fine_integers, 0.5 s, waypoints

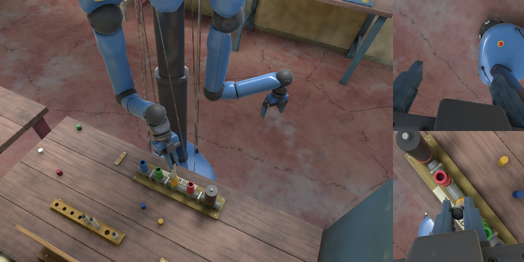R 432 -2 220, 40 24 -88, 52 -85 0, 17. L 105 500 142, 0 0 -100, 26 -97 0, 94. Base. Camera 981 23 1135, -61 7 -79, 7 100 3
43196,-176,21994,-28196,-7894,-7029,1698,10544,50007,14196,-31120,-4132,-46,9400,0,0,0

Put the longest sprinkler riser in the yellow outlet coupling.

43222,-140,20836,-28318,-7943,-6808,29,10537,49993,14201,-31119,-4131,-46,9400,3,5,-1
